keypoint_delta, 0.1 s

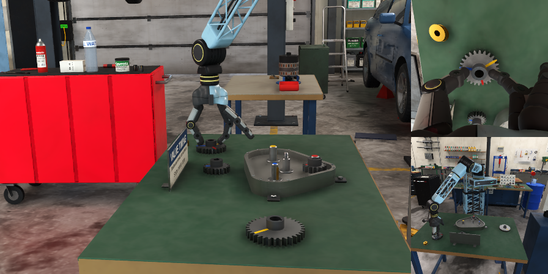R 7 405 1642, 0 100 1, 100 0 5, 42, tips 0 -35 176, 30 124 157, 0 30 178, -30 124 157. Camera 446, -1 24 97, 100 3 0

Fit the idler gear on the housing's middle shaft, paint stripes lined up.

R500503500503500501494501500t500502500i500501500m500500500r500501500
